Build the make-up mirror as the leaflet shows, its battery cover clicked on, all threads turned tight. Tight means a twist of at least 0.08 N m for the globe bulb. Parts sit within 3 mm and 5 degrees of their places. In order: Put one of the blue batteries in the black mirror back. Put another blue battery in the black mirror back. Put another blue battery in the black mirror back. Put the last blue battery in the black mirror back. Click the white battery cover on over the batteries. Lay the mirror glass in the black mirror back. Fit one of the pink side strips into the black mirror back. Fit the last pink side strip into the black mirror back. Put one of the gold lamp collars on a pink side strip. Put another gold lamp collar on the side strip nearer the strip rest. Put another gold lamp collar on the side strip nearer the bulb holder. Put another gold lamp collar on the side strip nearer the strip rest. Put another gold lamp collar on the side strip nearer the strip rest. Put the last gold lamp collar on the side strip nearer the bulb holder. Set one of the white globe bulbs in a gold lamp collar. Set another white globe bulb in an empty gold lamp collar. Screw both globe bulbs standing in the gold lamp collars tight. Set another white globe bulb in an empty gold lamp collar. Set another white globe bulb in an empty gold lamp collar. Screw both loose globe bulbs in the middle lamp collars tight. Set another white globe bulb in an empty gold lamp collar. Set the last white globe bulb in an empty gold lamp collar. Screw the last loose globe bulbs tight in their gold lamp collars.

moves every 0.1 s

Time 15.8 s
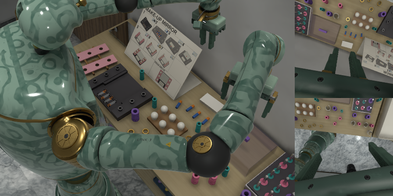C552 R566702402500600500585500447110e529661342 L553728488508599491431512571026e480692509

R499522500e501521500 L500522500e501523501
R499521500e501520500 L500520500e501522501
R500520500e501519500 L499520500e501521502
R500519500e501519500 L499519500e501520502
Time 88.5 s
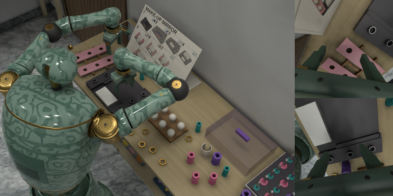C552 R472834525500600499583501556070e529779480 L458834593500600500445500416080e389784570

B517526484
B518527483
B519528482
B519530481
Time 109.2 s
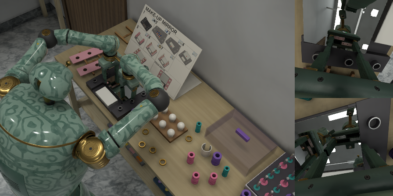C552 R475849532490599504560509420080e509779466 L453849559495600496420494440060e383791565

R501488497 L498488502
R500477498 L499477501
R500466499 L499465500
R500461500 L500461499
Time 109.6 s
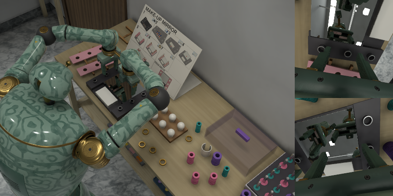C552 R476839532490599504560509420080e509775464 L453839559495600496420494440060e383786565

R499473500 L500473499
R499489499
hold
R500500500
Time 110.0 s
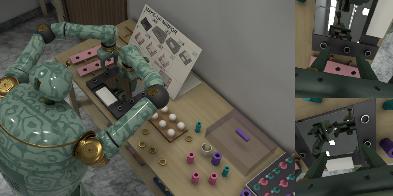C552 R476834532490599504560509420080e508771463 L453834559495600496420494440060e383782564

R497499499500501499491 L496499500
R486499495497507494500 L478499501
R477500491495513490500 L459499503
R480499493497510492500 L448499504
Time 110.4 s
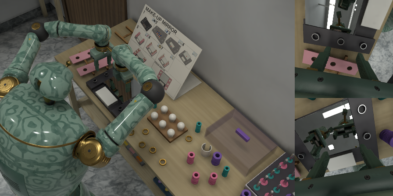C552 R469834530499600500551501414071e504767466 L442834560495600497420494440060e375782567

L446499503
L449499502
R500500499500500500500 L447499503
L446499503
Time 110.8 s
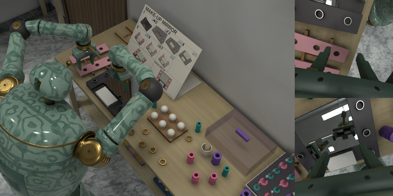C552 R469834529500600500550500413071e502765466 L423834562496600497420495440060e353782569

L447499503
L447499503
L451499503
R500499500 L468499501
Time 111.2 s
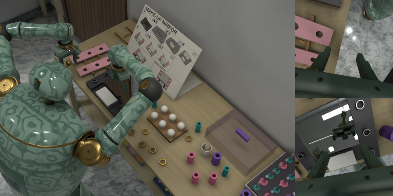C552 R469834529500600500550500413071e502765467 L400834563496600497420495440060e332785566

L488500500
L498500500
hold
B500501500
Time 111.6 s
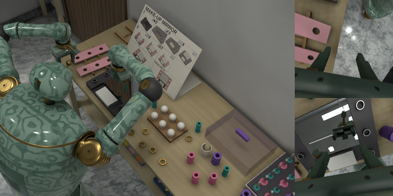C552 R469834529500600500550500413071e502765467 L399834564495600497420494440060e329785565

B502507500
B505518500
B508531500
B511542500
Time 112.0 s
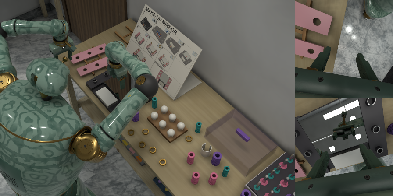C552 R463834537500600500550500413071e498765472 L393834571495600497420494440060e325785571

B514552500
B516559500
B517563501
B517564501
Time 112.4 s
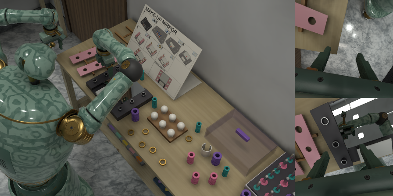C552 R448834557500600500550500413071e483765492 L378834591495600497420494440060e310785590

B516562500
B515556500
B513548500
B510538501
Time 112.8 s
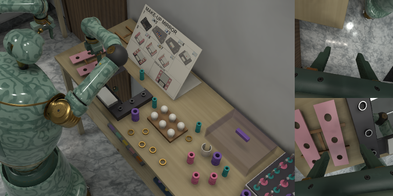C552 R434834576500600500550500413071e468765511 L363834610495600496420494440060e295785609

B507527501
L501498498500500500500 B504514500
hold
hold
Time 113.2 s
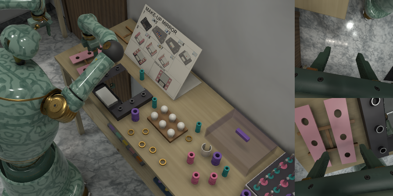C552 R431834580500600500550500413071e464765518 L361834614495600496420494440060e291785616

L500499498
hold
hold
hold
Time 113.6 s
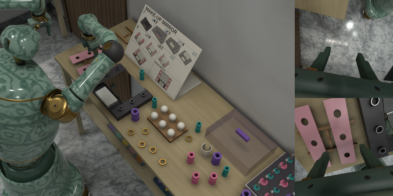C552 R431834580500600500550500413071e464765517 L360834614495600496421494440060e291785615

R499518499
R498536500500501500500
R499543500
R500536500
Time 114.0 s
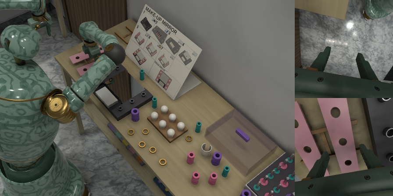C552 R430846580500600500549500413071e465771520 L360834614495600496421494440060e291785615

R499527499
R499518499
R500509499
hold
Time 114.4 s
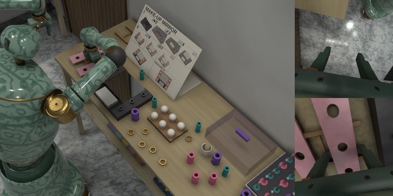C552 R430855580500600500549500413071e466776522 L360834614495600496420494440060e291785615

hold
R500499500500500500477
hold
hold
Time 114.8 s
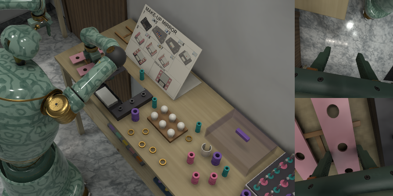C552 R430854580500600500549500413057e466776522 L360834614495600496420494440060e291785615

hold
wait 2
R500488499 L498500512501477500505
R500474499 L495500525502453500511
R500460498 L494499531503441500500
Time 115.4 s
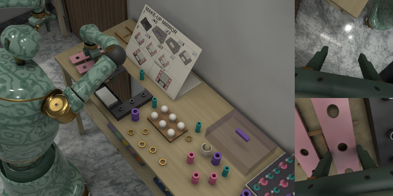C552 R430848580500600500549500413057e466773520 L359834621497600496453495412071e289785615

R500454494499499500500 L494499530503441500500
R503463488496490497500 L494499531503441500500
R506477483492480493500 L494500532503441500500
R507489480489474491500 L494500532503441500500
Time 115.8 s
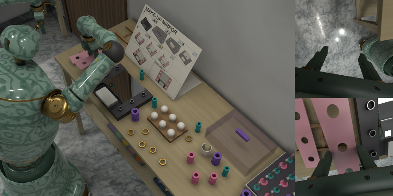C552 R432835575506600494564491424057e464765517 L357834634500600498535498406071e288783614

R507495480489473491500 L494500529503445500500
R505498486493482494500 L496499518502465500500
L499499507501486500500
R501499499499499499500 L500499500
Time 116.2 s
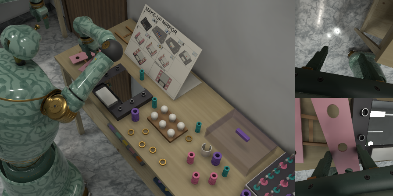C552 R434834570515598488577481440057e463763517 L356834640500600500570500429071e288782614

hold
hold
hold
hold
B499496497
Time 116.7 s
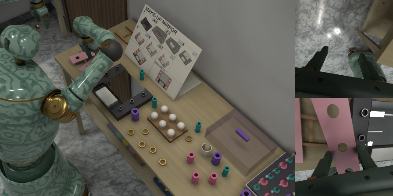C552 R434834571516598488577480440057e463763518 L356834640500600500570500428071e288782614

B498486486
B495471472
B492457459
B490447450
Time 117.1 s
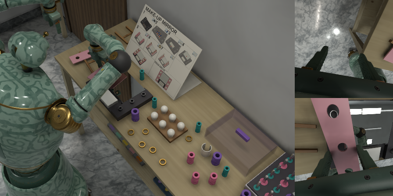C552 R451834552515598486572480433057e472763501 L379834628500600500563500422071e305782609

B489445446
B489446447
B490453454
R498499500 B493464465
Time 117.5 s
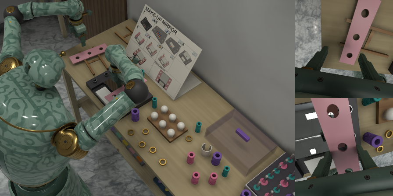C552 R472834522512598485562481424057e488763465 L411834607500600500553500415071e339782596

B496479479
hold
hold
hold
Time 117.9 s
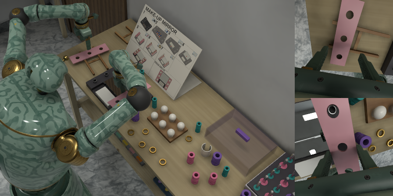C552 R476834514512598484560480422057e491763455 L419834601500600500549500413071e347782592

hold
hold
hold
hold
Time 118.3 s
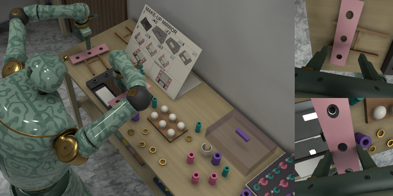C552 R476834514512598484560480422057e491763455 L419834601500600500549500413071e346782593

R499509500
R500518500
R500523501
R499521501
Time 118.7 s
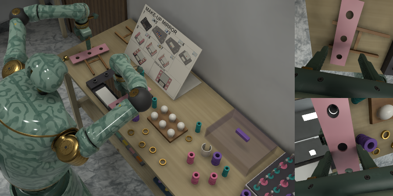C552 R476841514512598484559480422057e492767457 L419834601500600500549500413071e346782593

R499513500
hold
hold
hold
hold
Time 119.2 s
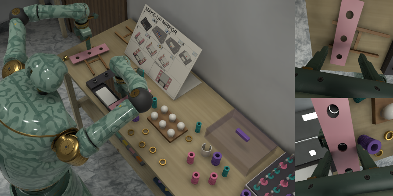C552 R476844514512598484560480422057e493769458 L419834601500600500549500413071e346782593

R503504500500499500500 L499517501
R506508501 L498534502500501500500
R505509502 L498542502
R502506501 L499536501
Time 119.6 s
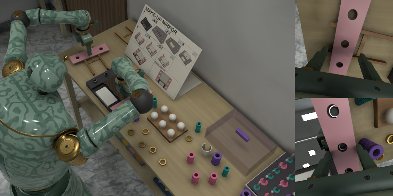C552 R478847515512598484560480423057e493771458 L418847602500600500549500413071e346787593

R500503498501500499500 L499526499
R500501497 L499517499
R501501497 L500508499
R502501497 L500502500
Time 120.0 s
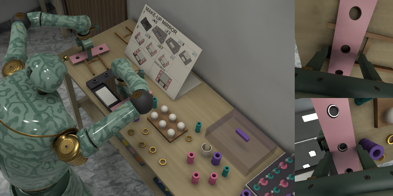C552 R478847514513598485560480423057e494771458 L418854602500600500549500413071e346790594

hold
hold
hold
L500499499500500500477
hold
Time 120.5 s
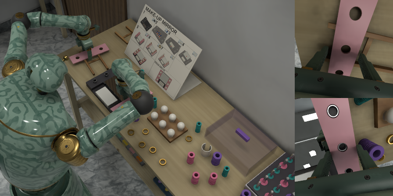C552 R479848514512598485560481422057e494772457 L418854602500600500549500413060e346790594

hold
hold
R501500498502499501500
R500502499506499504500
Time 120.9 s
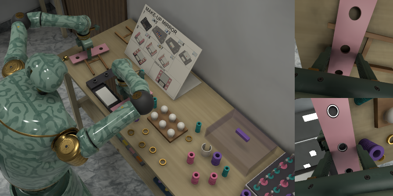C552 R479848514511598486560482422057e495772456 L418854602500600500549500413057e346790594

R500503499509499507500
R500503500510500509500
R499502500508500507500
R499500500
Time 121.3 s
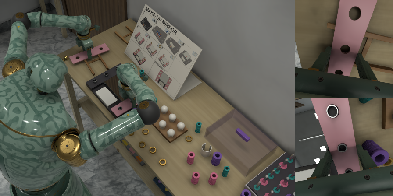C552 R479849514501600499561498421057e500777448 L419854602500600500549500413057e347790594

hold
R499499500501500500500
hold
hold
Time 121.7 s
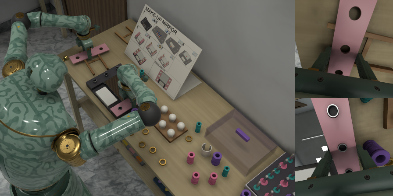C552 R478849514500600500561500421057e500777448 L418854602500600500549500413057e347790594

hold
R500502499 L500487500
R500505499500500500510 L500473499
R500504499500500500508 L502459496
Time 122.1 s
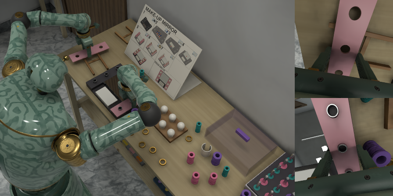C552 R478850514500600500561500421057e501778448 L418851602500600500549500413057e346788593

L505454489
L514464474497498498500
R500498500 L522479460494496497500e514485499
R500487500 L527491452493495496500e519487499
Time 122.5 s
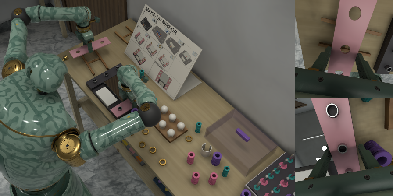C552 R478850514500600500561500421065e501778448 L424835592503600496551495414057e349782593

R500473498500500500497 L528497450493495495500
R503462490500501500500 L528499449493495495500
R508462480500503500492 L527500449492496495500
R515473466500508500500 L528503450492495495500
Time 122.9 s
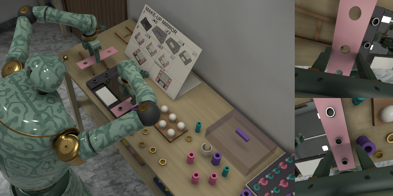C552 R480837511500600501560500420054e500770442 L435834572509599487556484419057e359779592

R521488453499513500492 L526509453492495494500
R524497447499515500500 L519520466
R524499446500514500500 L511527480
R524500446500514500500 L504520492
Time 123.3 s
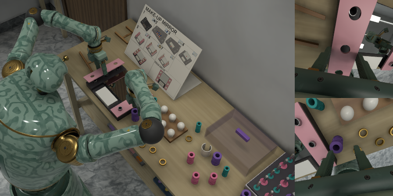C552 R489834491500600501544500410046e502768420 L443841557514597481559476423057e367782592

R524500445499514500500 L501507497
R524500445499514501500
R524500444499514500497
R524500445499514500500
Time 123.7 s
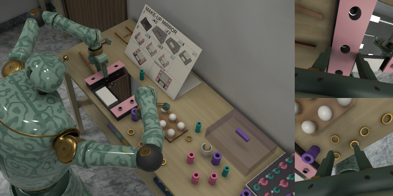C552 R499834468500600501525501403046e500773396 L444843557515597480559475423057e368783593

R523500449499513500497
R515500467499509500500
R506501486
hold
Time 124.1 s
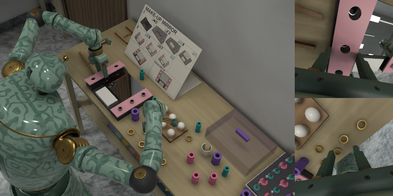C552 R506834454500600501512501401043e496778382 L444843556515597481559476423057e368783593

hold
hold
R499499500
R499499500
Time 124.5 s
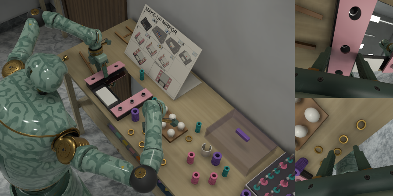C552 R506834454500600500513500401043e496778383 L444843557515597481559476423057e368783593

hold
hold
R500520500 L501503502499500500500
R500540500 L503507504
R500549500 L503509503
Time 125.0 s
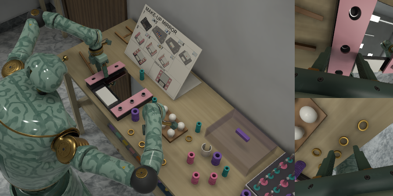C552 R506842454500600500513500401043e497781383 L444845557515597480559475423057e368784593

R500543500 L502506501
R499532500501500500500 L500503499
R499520500 L500501498
R499509500 L501501497
